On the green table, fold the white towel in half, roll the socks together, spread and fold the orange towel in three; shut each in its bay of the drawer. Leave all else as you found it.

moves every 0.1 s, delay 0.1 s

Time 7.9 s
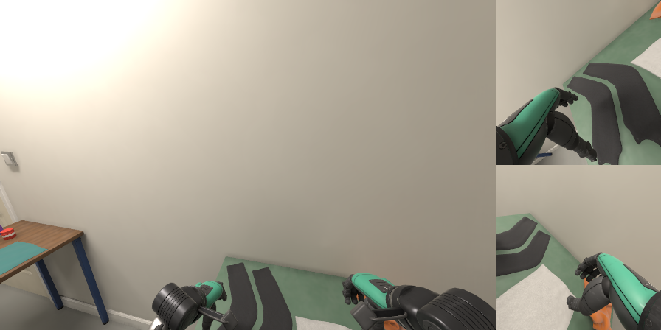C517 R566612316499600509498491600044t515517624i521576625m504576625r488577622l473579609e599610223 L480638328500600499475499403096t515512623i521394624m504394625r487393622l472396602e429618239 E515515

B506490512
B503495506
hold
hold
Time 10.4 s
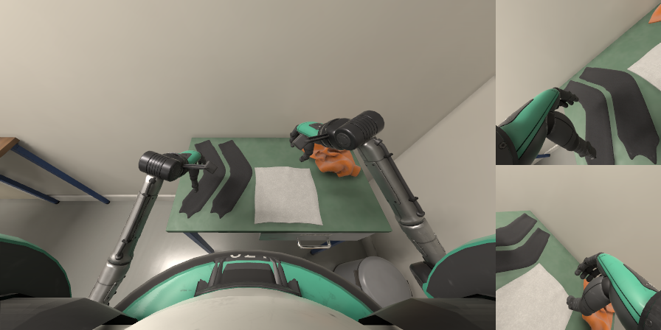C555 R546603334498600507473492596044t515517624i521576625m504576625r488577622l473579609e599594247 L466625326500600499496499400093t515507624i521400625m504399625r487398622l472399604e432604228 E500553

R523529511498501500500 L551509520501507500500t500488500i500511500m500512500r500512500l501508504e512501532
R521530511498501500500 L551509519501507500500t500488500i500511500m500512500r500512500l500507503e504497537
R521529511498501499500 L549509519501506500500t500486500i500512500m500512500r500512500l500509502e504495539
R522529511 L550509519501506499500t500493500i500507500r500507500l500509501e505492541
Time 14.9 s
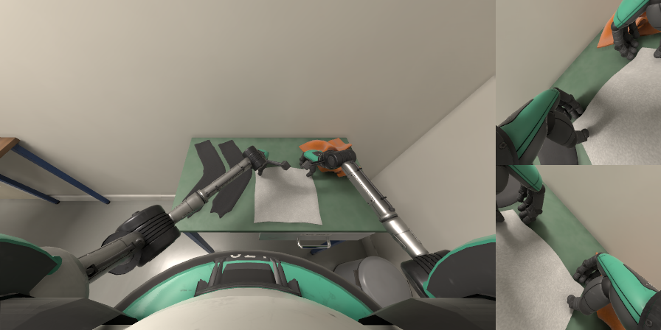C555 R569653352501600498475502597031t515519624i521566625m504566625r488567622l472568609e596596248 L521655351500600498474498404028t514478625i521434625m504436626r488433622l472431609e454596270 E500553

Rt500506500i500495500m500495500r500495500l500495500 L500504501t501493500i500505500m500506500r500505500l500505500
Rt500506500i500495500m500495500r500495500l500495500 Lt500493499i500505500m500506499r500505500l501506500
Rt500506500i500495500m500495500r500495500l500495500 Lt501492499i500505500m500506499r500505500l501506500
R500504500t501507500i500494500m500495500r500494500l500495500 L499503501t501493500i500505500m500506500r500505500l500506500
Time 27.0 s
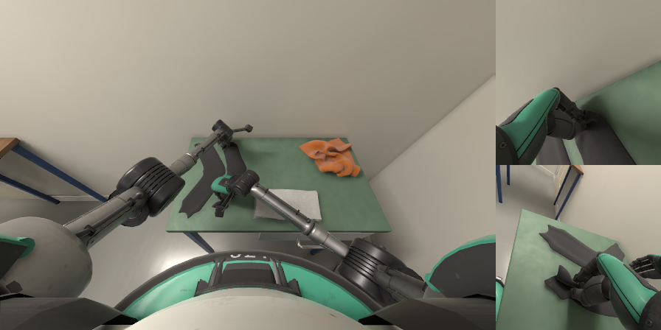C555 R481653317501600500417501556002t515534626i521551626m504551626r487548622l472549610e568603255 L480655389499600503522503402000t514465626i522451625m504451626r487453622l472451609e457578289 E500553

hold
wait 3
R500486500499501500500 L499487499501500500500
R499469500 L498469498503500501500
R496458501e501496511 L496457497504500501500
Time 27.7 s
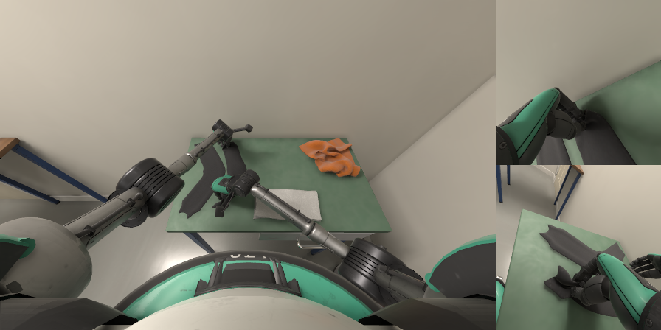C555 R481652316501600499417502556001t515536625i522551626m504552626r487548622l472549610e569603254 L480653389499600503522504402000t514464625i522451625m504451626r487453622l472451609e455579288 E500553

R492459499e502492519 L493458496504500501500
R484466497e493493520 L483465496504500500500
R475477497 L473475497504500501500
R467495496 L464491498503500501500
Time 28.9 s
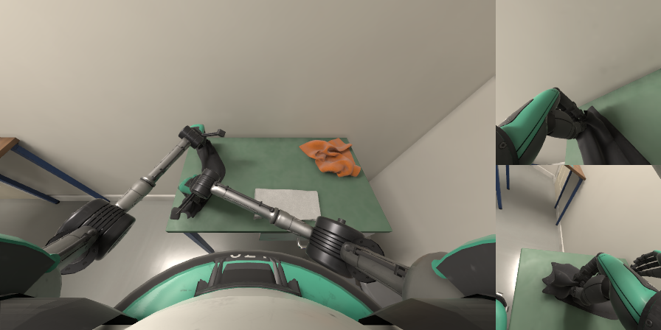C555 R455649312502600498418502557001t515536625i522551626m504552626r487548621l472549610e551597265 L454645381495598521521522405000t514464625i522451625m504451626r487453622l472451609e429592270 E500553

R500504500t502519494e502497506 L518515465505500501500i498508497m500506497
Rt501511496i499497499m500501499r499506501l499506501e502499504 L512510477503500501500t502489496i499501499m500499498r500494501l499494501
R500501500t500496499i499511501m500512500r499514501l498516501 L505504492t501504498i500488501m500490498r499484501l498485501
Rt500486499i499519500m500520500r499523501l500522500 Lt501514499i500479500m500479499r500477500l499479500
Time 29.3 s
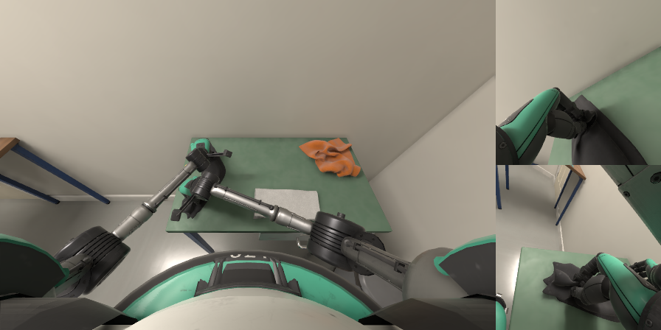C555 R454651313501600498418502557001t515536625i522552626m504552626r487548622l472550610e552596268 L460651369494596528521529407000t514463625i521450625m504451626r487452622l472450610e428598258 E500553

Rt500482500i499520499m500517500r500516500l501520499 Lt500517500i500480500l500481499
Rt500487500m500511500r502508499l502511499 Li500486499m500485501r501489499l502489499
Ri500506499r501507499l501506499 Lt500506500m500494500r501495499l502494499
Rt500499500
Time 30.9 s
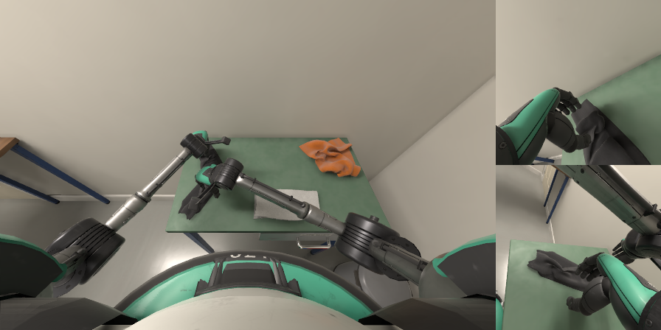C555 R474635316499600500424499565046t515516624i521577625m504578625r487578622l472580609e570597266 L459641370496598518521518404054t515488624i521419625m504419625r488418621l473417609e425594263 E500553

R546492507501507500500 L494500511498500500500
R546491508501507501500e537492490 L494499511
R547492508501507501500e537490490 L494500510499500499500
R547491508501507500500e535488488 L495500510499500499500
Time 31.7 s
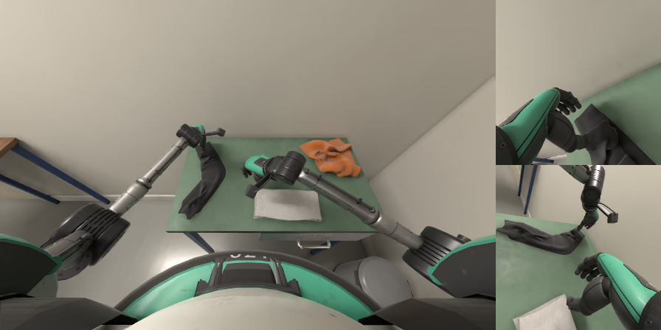C555 R512628322497600504439495579046t515516625i521577625m504578625r487578622l472580609e600590256 L454642378497599514522514403054t515488624i521419625m504419625r488418621l473417609e427591270 E500553

R546491507500507500500 L495500510
R547491507501507501500 L495499510499500500500
R547492507501507501500 L494500510498500500500
R546491507501507501500 L494500511
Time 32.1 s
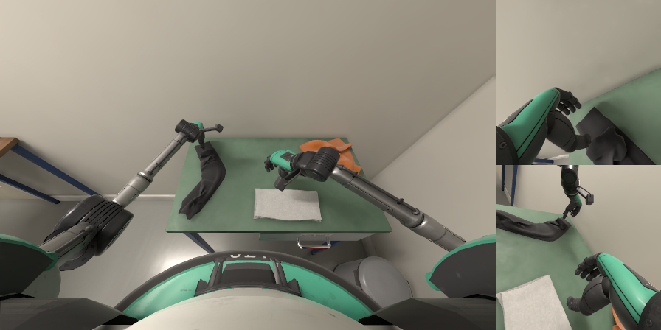C555 R531625325497600505447494585046t515516624i521577625m504578625r487578622l472580609e613582249 L452642382497599512521513403054t515488624i521419625m504419625r488418621l473417609e428589273 E500553

R545491507501506501500 L494501510499500499500
R539492507501506500500 L495505509498500499500
R531494505500505500500 L496512508497500499500
R518497503500503500500 L498521508496500499500
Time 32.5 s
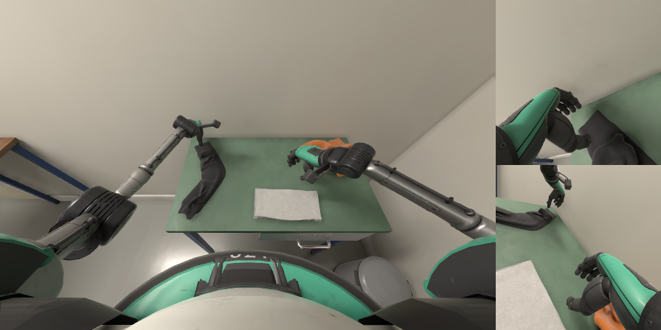C555 R549621328496600507455492589046t515516624i521577625m504578625r487578622l472580609e623571243 L450643387498600510522510403054t515488624i521419625m504419625r488418621l473417609e430586278 E500553

R508499501 L499527506494500499500
L500519503
hold
hold
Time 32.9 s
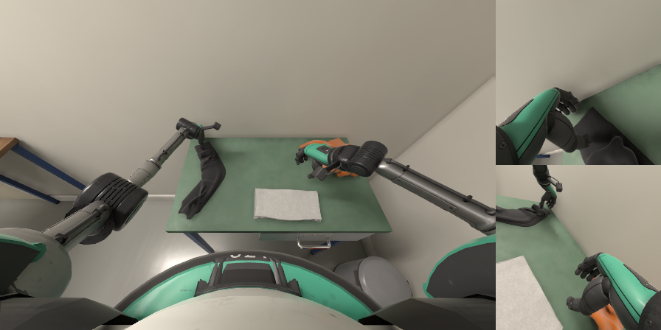C555 R554620329496600507458492590046t515516624i521577625m504578625r487578622l472580609e625567242 L449652389499600503522503402054t515488624i521419625m504419625r488418621l473417609e436583283 E500553

hold
hold
hold
L500499498
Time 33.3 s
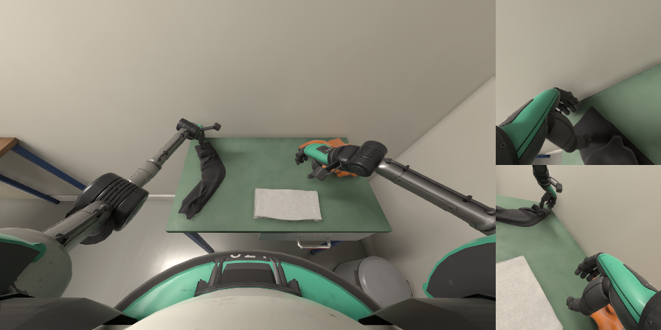C555 R554620329496600507457492590046t515516625i521577625m504578625r487578622l472580609e625567242 L449652389499600503522503402054t515488624i521419625m504419625r488418621l473417609e437583283 E500553

L500498496
L500497494
R500499500 L501497494
hold
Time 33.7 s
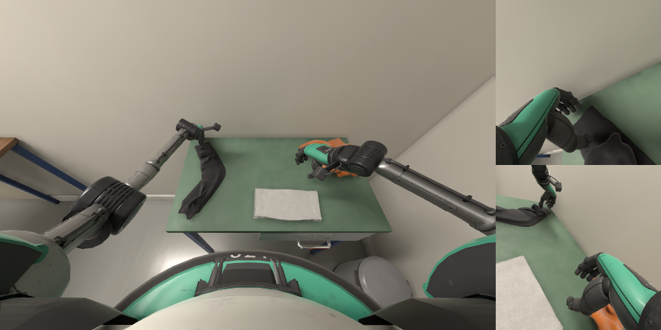C555 R554620329496600507457492590046t515516624i521577625m504578625r487578622l472580609e625567242 L450651387499600503522504402054t515488624i521419625m504419625r488418621l473417609e435584281 E500553

hold
L500500500
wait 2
L500503500
L500506500
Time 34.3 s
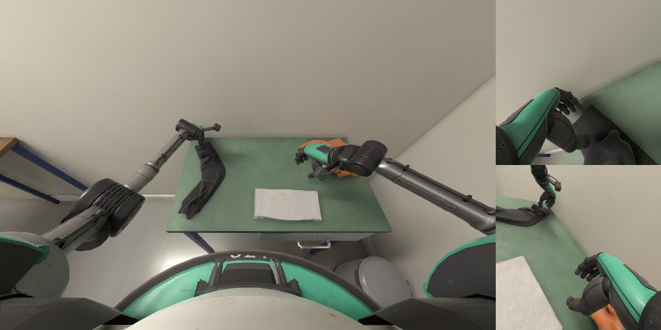C555 R554620329496600507457492590046t515516624i521577625m504578625r487578622l472580609e625567242 L450651386499600503522503402054t515488624i521419625m504419625r488418621l473417609e434585280 E500553

L500508500
L500508500t500496500i500503500m500503500r500503500l500503500
L500505500t500494500i500505500m500505500r500505500l500505500
Li500505500r500505500l500505500
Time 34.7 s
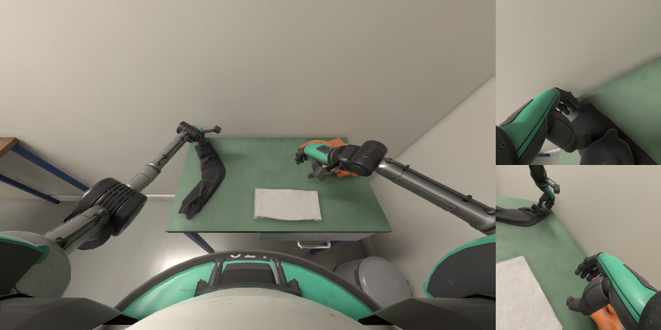C555 R554620329496600507457492590046t515516625i521577625m504578625r487578622l472580609e625567242 L450654386499600503522503402053t515488624i521420625m504419625r488418621l473417609e436585281 E500553

Lt500495500i500505500m500505500r500505500l500505500
Lt500496500i500505500m500505500r500505500l500505500
L500502500t500496500i500505500m500505500r500505500l500505500
L500503500t500496500i500505500m500505500r500505500l500505500
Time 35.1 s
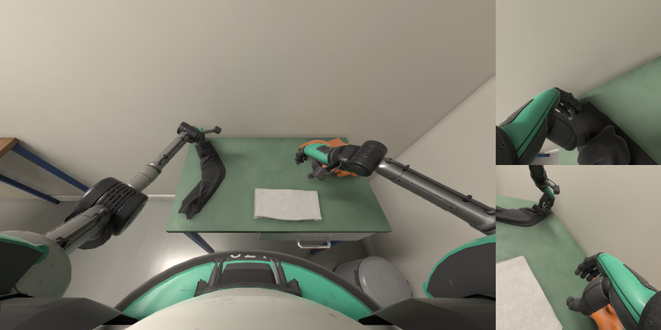C555 R554620329496600507457492590046t515516625i521577625m504578625r487578622l472580609e625567242 L450654386499600503522503402041t515482624i521426625m504426625r488425622l473424609e436585281 E500553

Lt500496500i500505500m500505500r500505500l500505500
L500504500t500496500i500505500m500505500r500505500l500505500
Lt501495500i500505500m500505500r500505500l500505500
Lt501495500i500505500m500505500r500505500l500505500
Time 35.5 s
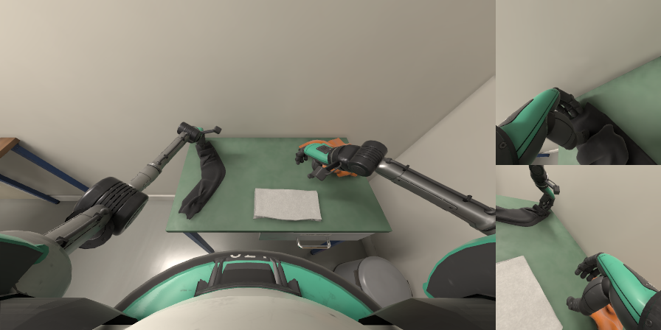C555 R554620329496600508457491590046t515516624i521577625m504578625r487578622l472580609e625567242 L450655387499600503522503402032t514480624i521432625m504432625r488431621l472430609e436585282 E500553

Lt501495500i500505500m500505500r500505500l500505500
Lt501495500i500505500m500505500r500505500l500505500
Lt501495500i500506500m500505500r500505500l500505500
Lt500495500i500506500m500505500r500505500l500505500
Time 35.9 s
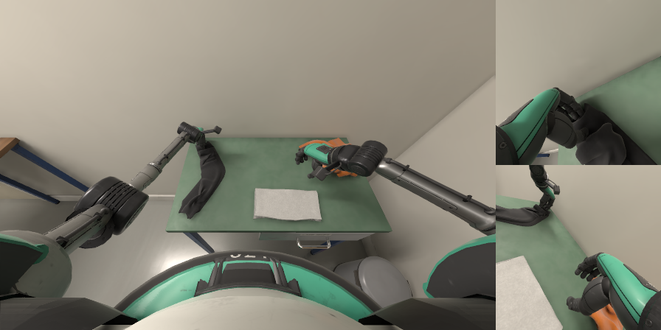C555 R554620329496600508457491590046t515516624i521577625m504578625r487578622l472580609e625567242 L450655387499600503522503402023t515476624i521438626m504438625r488438622l472437609e436585282 E500553

Lt500494500i500506500m500505500r500505500l500505500
L499505500t500494500i500506500m500505500r500505500l500505500
Lt501494500i500506500m500505500r500505500l500505500
Lt501494500i500506499m500505500r500505500l500505500
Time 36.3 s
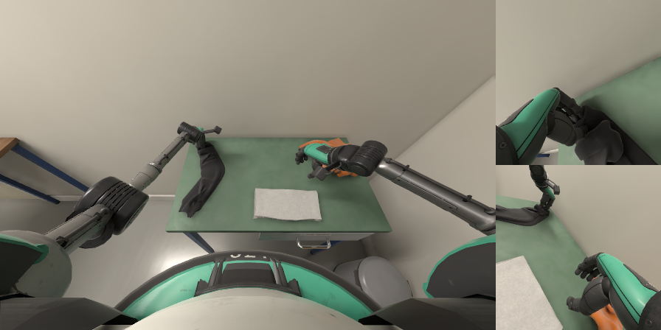C555 R554620329496600508457491590046t515516624i521577625m504578625r487578622l472580609e625567242 L450655387499600503522503402011t514471624i521445626m504444625r488444622l472443609e436585282 E500553

L499504499t501494500i500506498m500505500r500505500l501505500
Lt500494500m500505500r500505500l501505500
Lt500494500m500505500r500505500
L499505500t500495499i499501500m500502499
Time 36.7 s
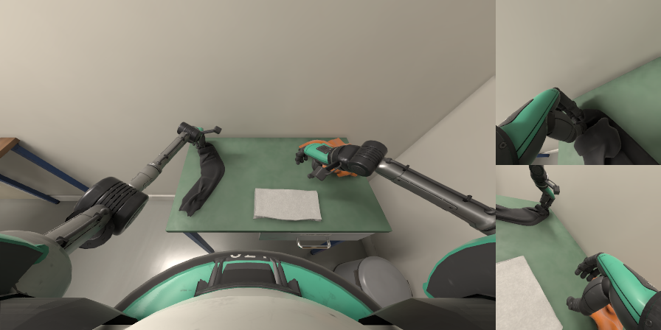C555 R554620329496600508457491590046t515516624i521577625m504578625r487578622l472580609e625567242 L450655387499600503522503402001t515466625i521451625m504450626r488450622l472449609e436585282 E500553

Lt501489497i499505499m500503498
Lt502483494i499509496m501505497
L499504499t502483494
hold
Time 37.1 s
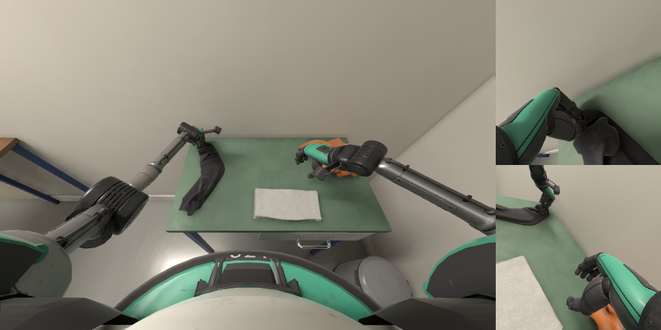C555 R554620329496600508457491590046t515516624i521577625m504578625r487578622l472580609e625567243 L450655387499600504522504402000t515464625i521451625m504452625r488453622l473451609e436585282 E500553

hold
hold
L502486494
L505472488501499501500
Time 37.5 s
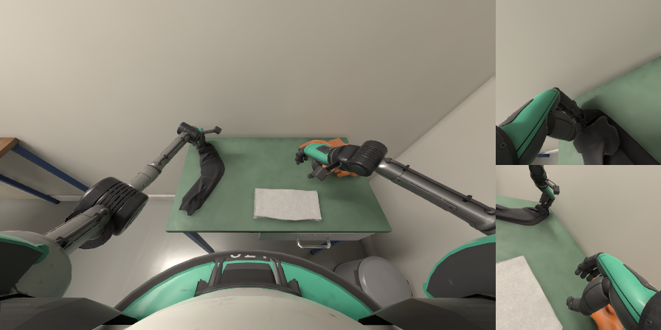C555 R554620329496600507457492590046t515516625i521577625m504578625r487578622l472580609e625567242 L450654386499600503522503402000t515463624i522450625m504452625r488453622l473451609e436585281 E500553

L508467481505498501500
L510473474507498502500
L514483467511498503500
L517493463514497503500
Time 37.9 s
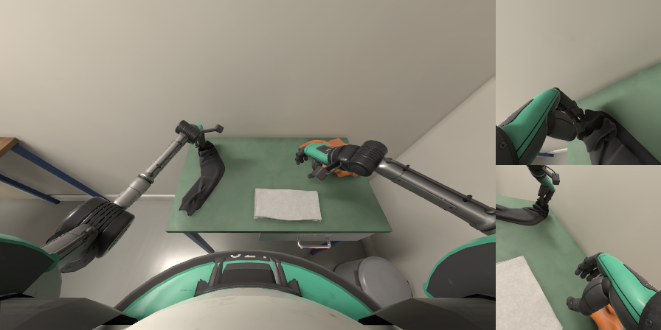C555 R554620329496600507457492590046t515516624i521577625m504578625r487578622l472580609e625567242 L453642378497599511524511404000t515463624i522450625m504452625r488453622l473451609e429590272 E500553

L518504461515497503500
L517511462514497504500
L517517462514497504500e502514463
L516518465513497504500t501485495i498509497m500504498
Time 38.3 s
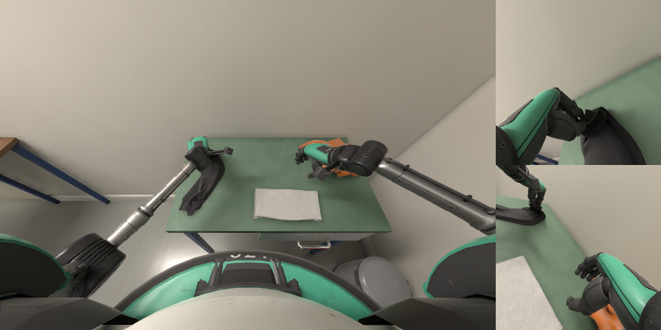C555 R554620329496600507457492590046t515516624i521577625m504578625r487578622l472580609e625567242 L460644363490595531526532409000t515463624i522450625m504452625r488453622l473451609e426598255 E500553

L511512477509498502500t501492497i499502499m500497499r499494501l498494501
Lt500505499i499488501m499485501r499483502l498486501
Lt500515500i499480501m500482500r499480500l500478500
Lt500517500i499479499m500480500r500482499l501481499
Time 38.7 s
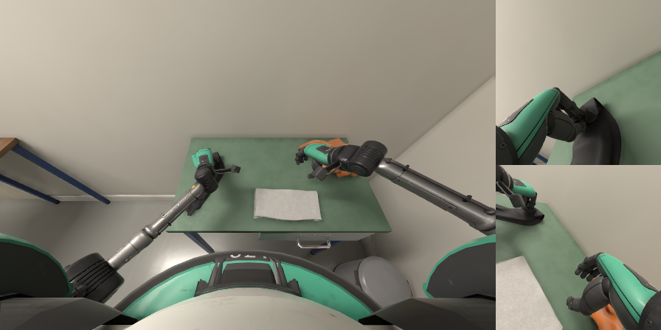C555 R554620329496600507457492590046t515516624i521577625m504578625r487578622l472580609e625567242 L463648356487591540527542414004t515464623i521446626m504443626r487443623l471442610e427602246 E500553

Lt500512501i500485499r501489499
Li500494499r501493499l501494499
L500499499
Ll500499500
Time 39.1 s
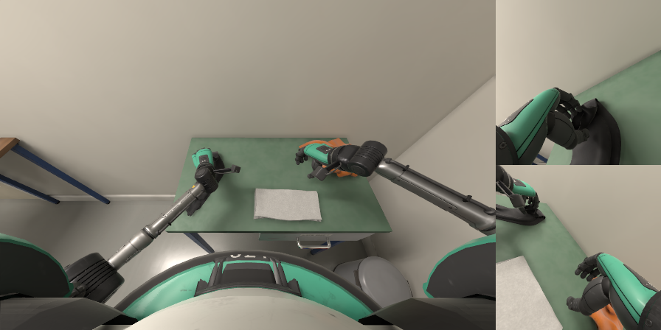C555 R554620329496600507457492590046t515516624i521577625m504578625r487578622l472580609e625567242 L463648356487591540527542413036t515479624i521428625m504428625r487428622l472426609e428602246 E500553

R500500500
L500498500499500500500t500502500i500498500m500498500r500498500l500498500
L501485497493500498500t500507500i500492500m500492500r500492500l500492500
L501473496487499496500t500510500i500489500m500490500r500490500l501492500
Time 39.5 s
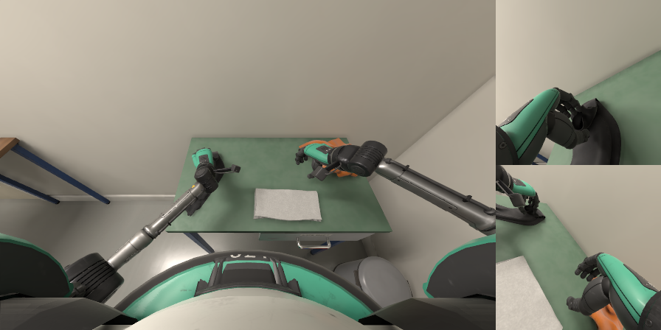C555 R554620329496600507457492590046t515516624i521577625m504578625r487578622l472580609e625567242 L463648356487591538528540413038t515480625i521427625m504426625r488426621l472424609e427601246 E500553

L499472502484499495500m500492500
L495481512483500495500i500496500l500497500
L490490523483501495500l499497500
L486497529483501495500
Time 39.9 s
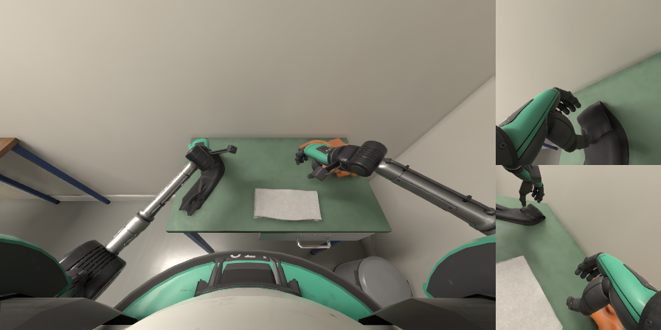C555 R554620329496600508457492590046t515516625i521577625m504578625r487578622l472580609e625567242 L463638357494598517530518406057t515489625i521417625m504417625r487417621l473416609e427600252 E500553

L485499532483501495500l500499500
L486499531484500495500
L491499520490500496500
hold
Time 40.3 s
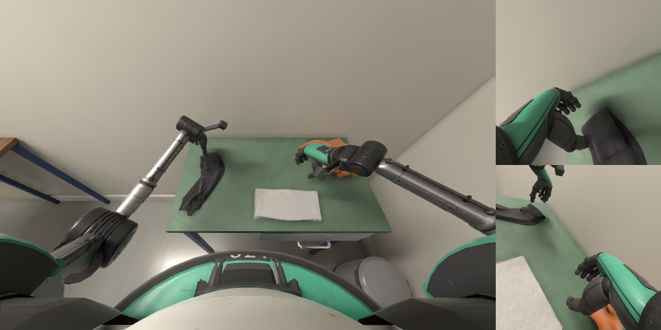C555 R554620329496600507457492590046t515516625i521577625m504578625r487578622l472580609e625567242 L457638369501600494530494405057t515489625i521417625m504417625r487417621l472414609e431593268 E500553

hold
hold
hold
hold
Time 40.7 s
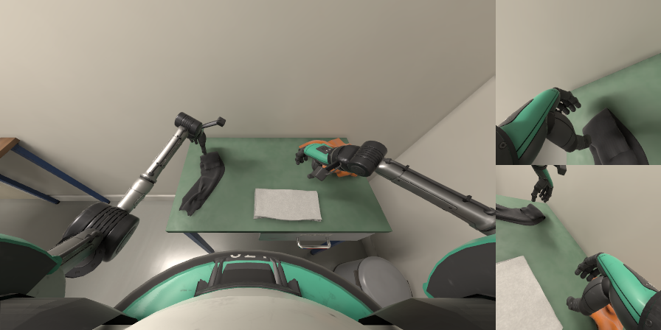C555 R554620329496600507457492590046t515516625i521577625m504578625r487578622l472580609e625567242 L457638370502600493530492405057t515489625i521417625m504417625r487417621l472414609e431592271 E500553

L503510501498496500500
L506521501497492499500
L508526501496491498500
L507524501496491499500
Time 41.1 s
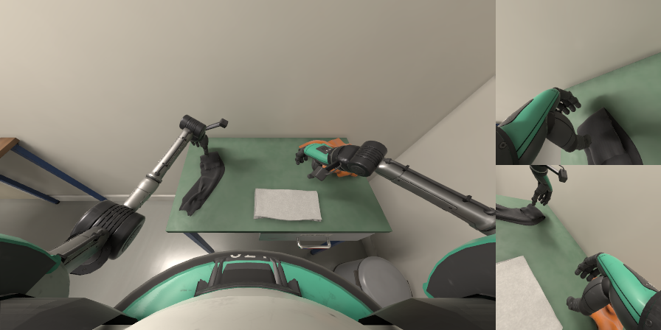C555 R554620329496600507457492590046t515516624i521577625m504578625r487578622l472580609e625567242 L458644370504599490537489408057t515489625i521417625m504417625r487417621l472414609e434592272 E500553

L505515501498494499500
hold
hold
hold
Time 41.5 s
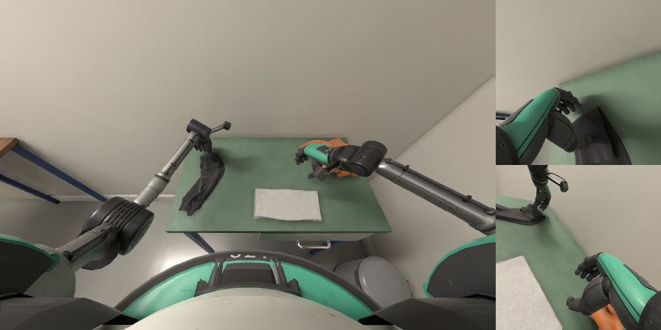C555 R554620329496600507457492590046t515516624i521577625m504578625r487578622l472580609e625567242 L460649370506599488543486411057t515489625i521417625m504417625r487417621l472414609e439592273 E500553

hold
L500501500
L500503500
L500506500
L500508500
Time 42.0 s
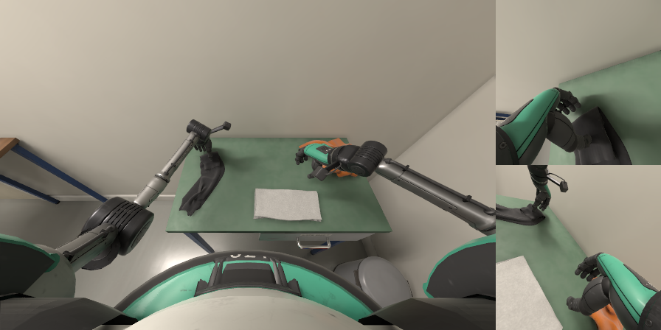C555 R554620329496600507457492590046t515516624i521577625m504578625r487578622l472580609e625567242 L460650370506599488543486411057t515489625i521417625m504417625r487417621l472414609e439592273 E500553

L500508500t500497500i500503500m500503500r500503500l500503500
L500504500t500495500i500505500m500505500r500505500l500505500
Li500505500m500505500r500505500l500505500
Lt500496500i500505500m500505500r500505500l500505500
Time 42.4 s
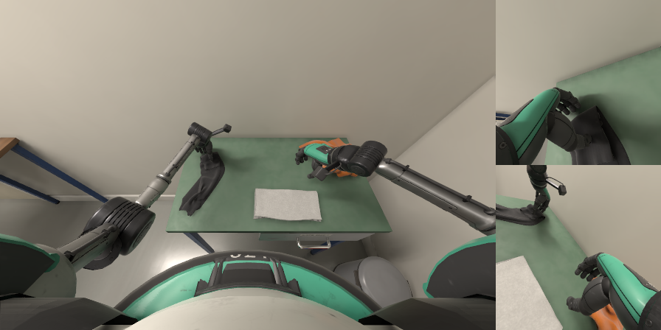C555 R554620329496600507457492590046t515516625i521577625m504578625r487578622l472580609e625567242 L460652370506599488542486411053t515487625i521419625m504419625r488419621l473417609e439592273 E500553

Lt500496500i500505500m500505500r500505500l500505500
Lt500496500i500505500m500505500r500505500l500505500
Lt500496500i500505500m500505500r500505500l500505500
Lt500496500i500505500m500505500r500505500l500505500
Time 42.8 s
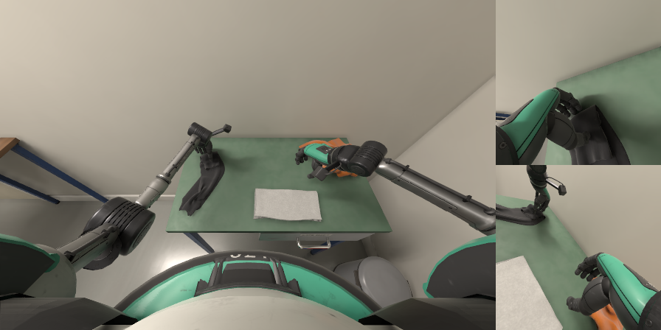C555 R554620329496600507457492590046t515516625i521577625m504578625r487578622l472580609e625567242 L460652370506599488543486411042t515483625i521426625m504426625r488425621l472424609e439592273 E500553

Lt500495500i500505500m500505500r500504500l500505500
L500500500t500495500i500505500m500505500r500504500l500505500
L500501500t500495500i500505500m500505500r500504500l500505500
L500502500t500494500i500505500m500505500r500504500l500505500
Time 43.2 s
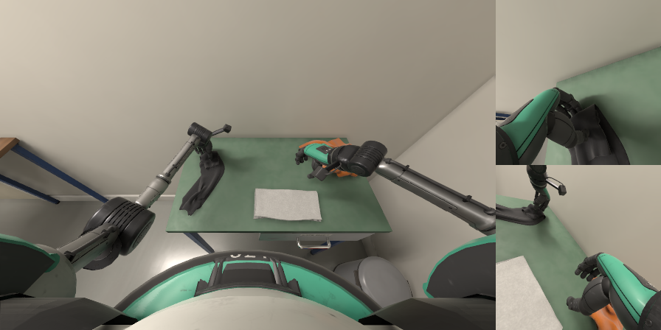C555 R554620329496600507457492590046t515516625i521577625m504578625r487578622l472580609e625567242 L460652370506599488543486411031t515478625i521432625m504432625r488431621l472430609e439592273 E500553

L500503500t500494500i500505500m500505500r500504500l500505500
L500503500t500494500i500505500m500505500r500504500l500505500
L500503500t500494500i500505500m500505500r500504500l500505500
Lt500493500i500506500m500505500r500504500l500505500
